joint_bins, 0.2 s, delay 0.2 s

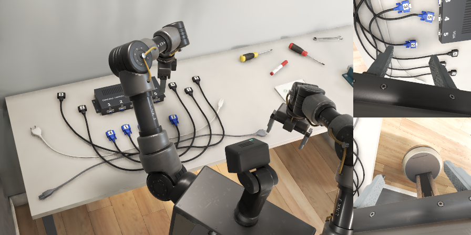R joints 154 -11 -134 91 -25 61 -156, 456 33 275, 0 0 -100, 0 -100 0, 110. L joints -20 139 9 93 -67 45 60, 451 536 232, 0 0 -100, 83 56 0, 66. Torso joints 643. Camera -589 -78 1404, 59 30 -75, 54 -83 9

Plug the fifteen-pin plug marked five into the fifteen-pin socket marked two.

128 128 128 128 128 128 128 255 116 124 116 124 150 121 65 154 128
